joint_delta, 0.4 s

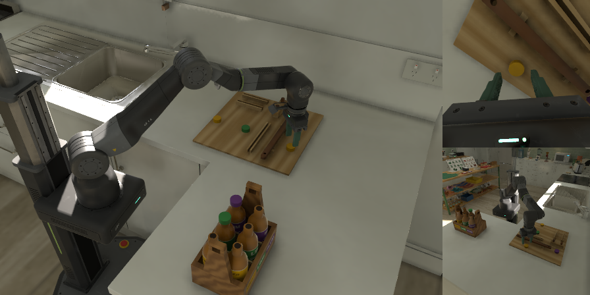R joints -44 63 36 0 81 5, 619 446 964, 0 0 -100, -63 78 0, 52. Torso joints 476. Camera 827 -724 1924, -29 70 -65, 92 39 0

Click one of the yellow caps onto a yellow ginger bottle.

R500519518500464500500
